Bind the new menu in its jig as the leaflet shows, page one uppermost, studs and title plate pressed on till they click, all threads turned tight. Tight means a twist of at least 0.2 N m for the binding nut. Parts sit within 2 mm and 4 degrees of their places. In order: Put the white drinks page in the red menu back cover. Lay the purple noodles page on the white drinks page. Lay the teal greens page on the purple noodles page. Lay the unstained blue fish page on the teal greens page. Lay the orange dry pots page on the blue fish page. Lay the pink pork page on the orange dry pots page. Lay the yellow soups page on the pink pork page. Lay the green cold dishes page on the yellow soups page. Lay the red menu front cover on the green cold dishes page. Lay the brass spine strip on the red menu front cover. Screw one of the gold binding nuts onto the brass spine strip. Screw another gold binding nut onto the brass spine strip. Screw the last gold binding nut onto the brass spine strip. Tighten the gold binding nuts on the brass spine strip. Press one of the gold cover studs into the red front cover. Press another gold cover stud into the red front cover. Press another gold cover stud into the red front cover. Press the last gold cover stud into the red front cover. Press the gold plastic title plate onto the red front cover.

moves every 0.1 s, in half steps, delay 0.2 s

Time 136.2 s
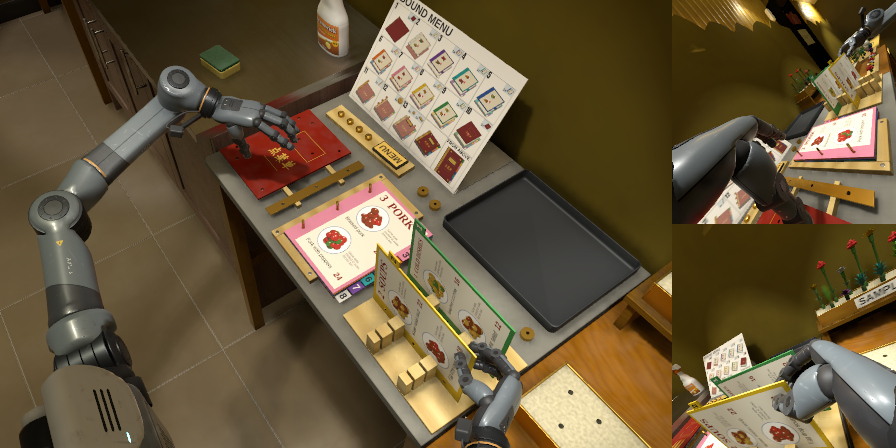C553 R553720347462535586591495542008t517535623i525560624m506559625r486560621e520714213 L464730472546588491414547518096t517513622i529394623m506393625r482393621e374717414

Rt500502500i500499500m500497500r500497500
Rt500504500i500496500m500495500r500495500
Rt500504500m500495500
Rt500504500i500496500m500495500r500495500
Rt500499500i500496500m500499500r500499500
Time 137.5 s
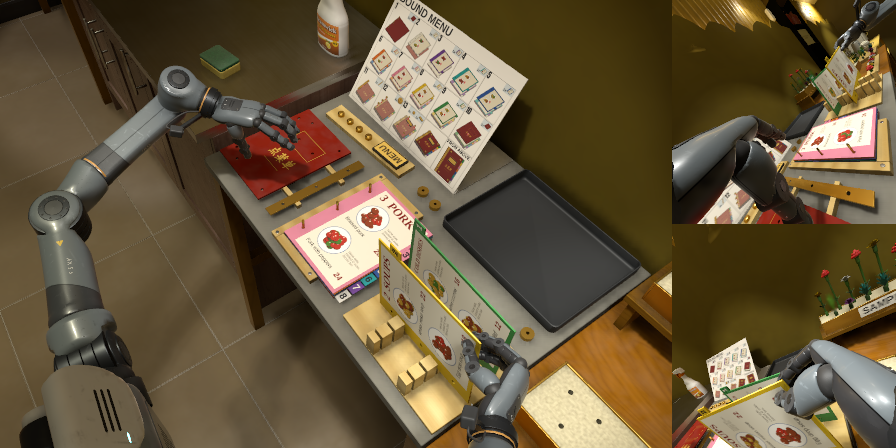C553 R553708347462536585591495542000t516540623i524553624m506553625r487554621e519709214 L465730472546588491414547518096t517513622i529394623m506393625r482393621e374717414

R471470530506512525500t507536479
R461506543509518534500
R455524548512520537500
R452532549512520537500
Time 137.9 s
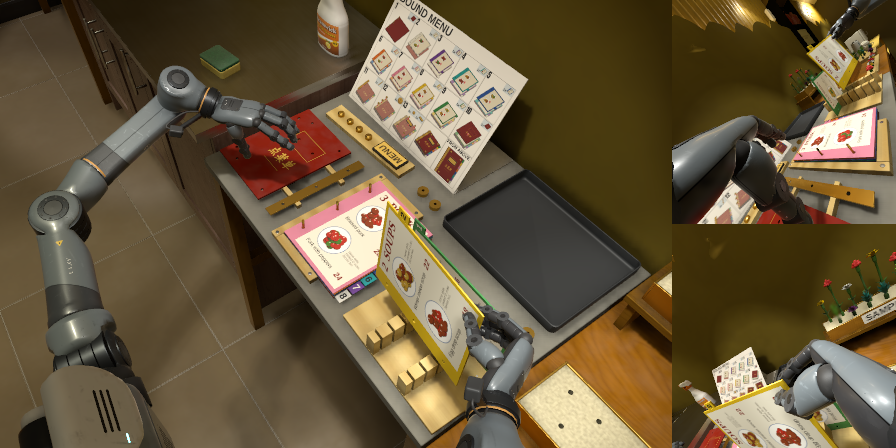C553 R550693350463530588593503538000t516540623i524554624m506552624r487552620e519701217 L465729472546588491414547518096t517513622i529394623m506393625r482393621e374717414

R454532544512520537500
R455532543512520537500
R458532543512520534500e512480545
R457532544512520534500
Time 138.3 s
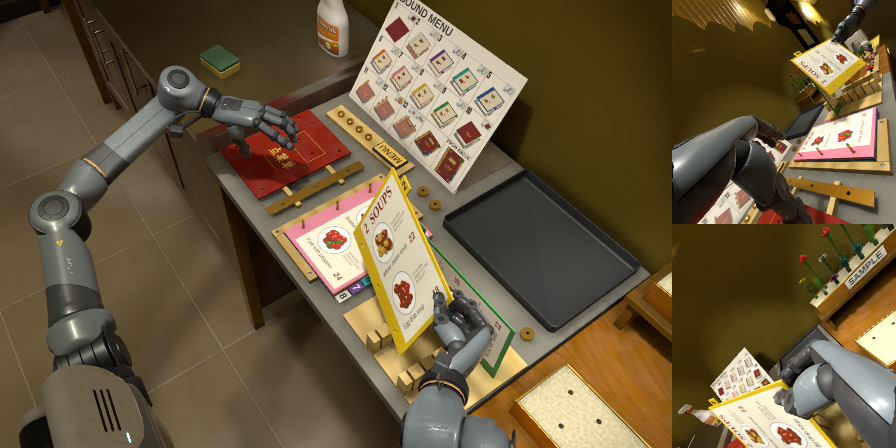C553 R541698361471514595593525525000t516540623i524554624m506552624r487551620e518691223 L464729472546588491414547518096t517513622i529394623m506393625r482393621e374717414

R457534547514524537500
R451532550516526538500
R448532553516526538500
R448534553514528537500
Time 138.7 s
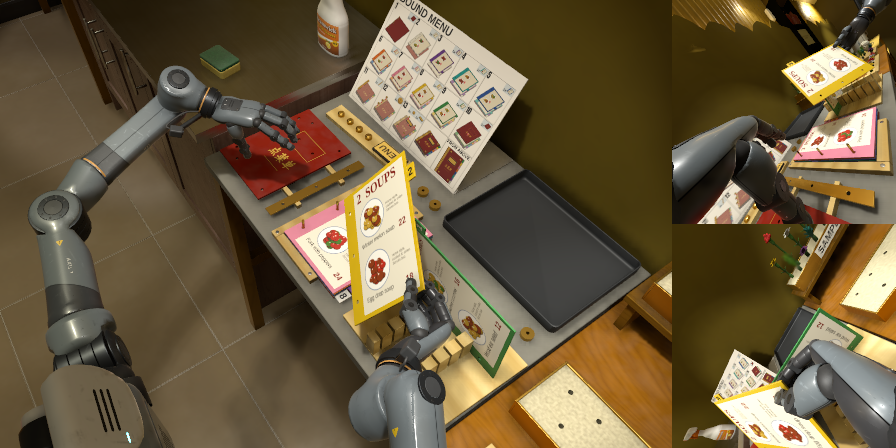C553 R531705371484499599587547515000t516540623i524554624m506552624r487551620e522689234 L465729472546588491414547518096t517513622i529394623m506393625r482393621e374717414

R450534551516528535500e514508603
R448536550516528535500e501500605
R447538551516530535500e490502613
R445544553514530534500e483512618
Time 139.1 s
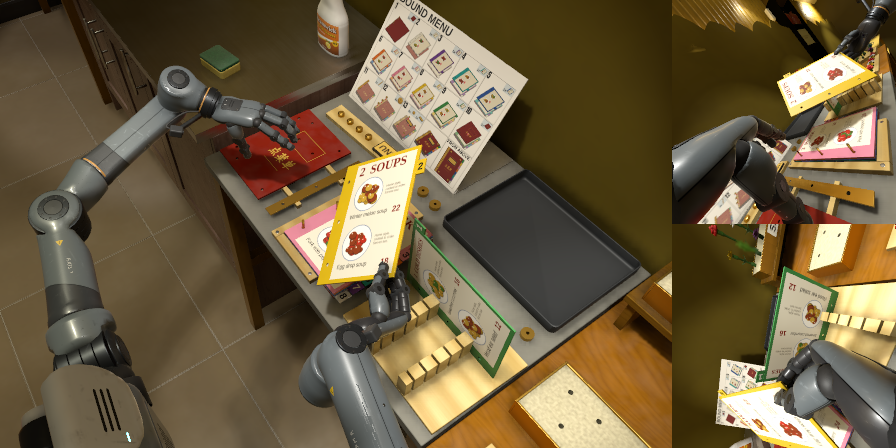C553 R522711381503488599576565506000t516540623i524554624m506552624r487551620e526691254 L465729472546588491414547518096t517513622i529394623m506393625r482393621e374717414

R445548553514530534500
R447550551513532535500
R447550551513532535500
R448552550510530532500
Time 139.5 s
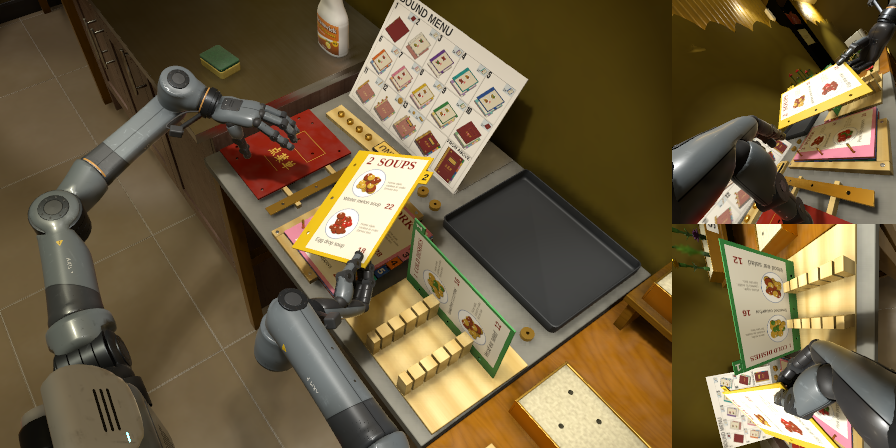C553 R510721393532481593555584499000t516540623i524553624m506552624r487551620e523693279 L464730472546588491414547517096t517513622i529394623m506393625r482393621e374717414

R457556544509526528500
R468554533507518521500
R485546516506508511500t508537479m500489495
R497530503
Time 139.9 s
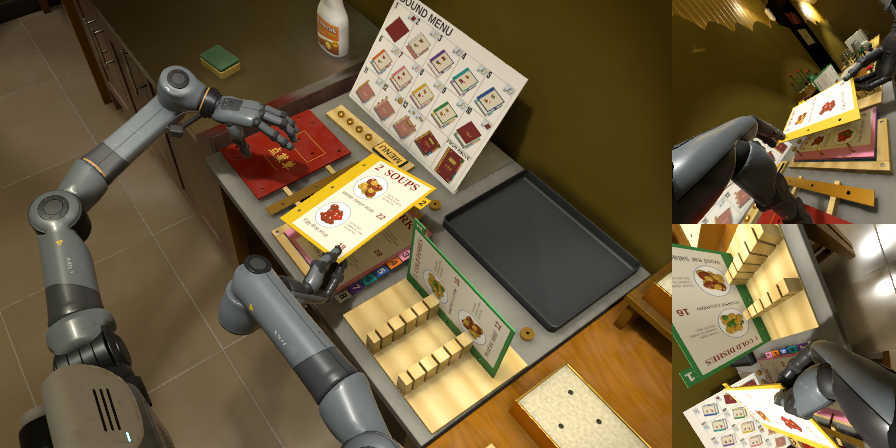C553 R501732404556485581532595496000t516539623i524553623m506552624r487551620e513701300 L464730472546588491414547517096t517513622i529394623m506393625r482393621e374717414

R501512499500500500500
hold
hold
hold
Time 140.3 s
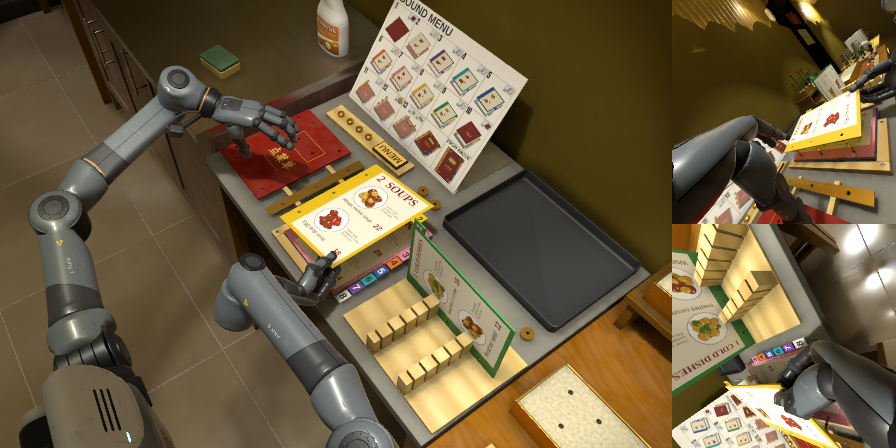C553 R499740406560486579527596496000t517539623i524553623m506552624r487551620e511705304 L465729472546588491414547518096t517513622i529394623m506393625r482393621e374717414

hold
hold
hold
R500512497504502499500
R500526497504504499500
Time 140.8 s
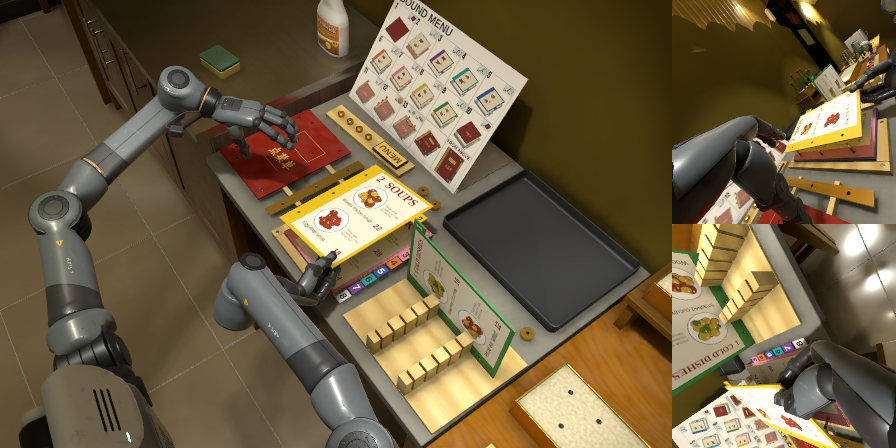C553 R499739406560487579527596496000t517539623i524553623m506552624r487551620e511705304 L465729472546588491414547518096t517513622i529394623m506393625r482393621e374717414

R501530499504506499500
R501526499
R501518496501502499500
R500508497
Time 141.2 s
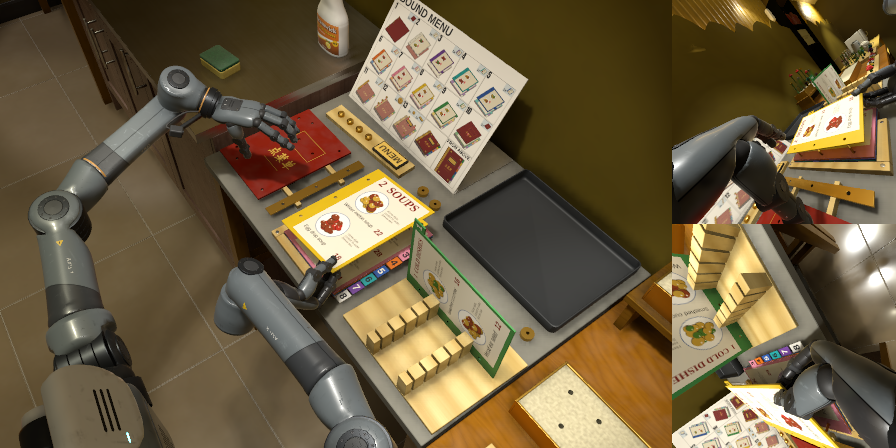C553 R499744405562485577527596497000t517539623i524553623m506552624r487551620e510707305 L465730472546588491414547518096t517513622i529394623m506393625r482393621e374717414

R501502501
R500504503
R499504501
R496504499
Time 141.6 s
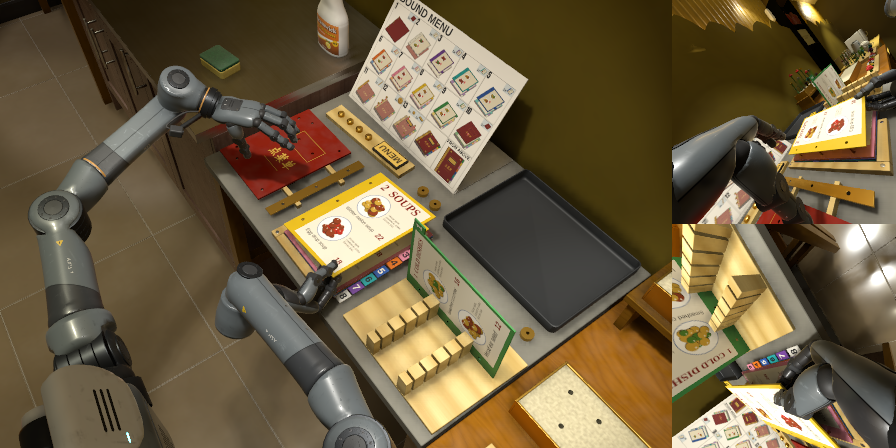C553 R499746405563484576528596497000t517539623i524553623m506552624r487551620e510709306 L464729472546588491414547518096t517513622i529394623m506393625r482393621e374717414

R499502499
R501502499
R501502499497502503500
R501504499493502504500
